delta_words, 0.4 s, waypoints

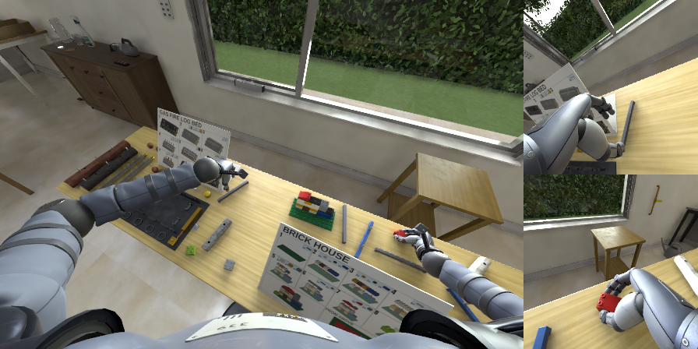R 575 747 275, -19 84 51, 94 0 35, 29, tips 15 24 124, 24 67 126, 6 67 125, -10 42 56, -22 41 51. L -131 598 438, 0 100 0, -11 0 -99, 54, tips 15 -12 124, 24 -81 126, 6 -81 125, -10 -40 66, -21 -39 60. Base. Head 0 52. Camera 766, 0 78 62, 100 0 0

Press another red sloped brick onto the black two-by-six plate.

R right 0 open 18t500490500i500512500m500511500r501498502l501498502 L right 0 open 1t500500500i500499500m500500500r500500499l501499500
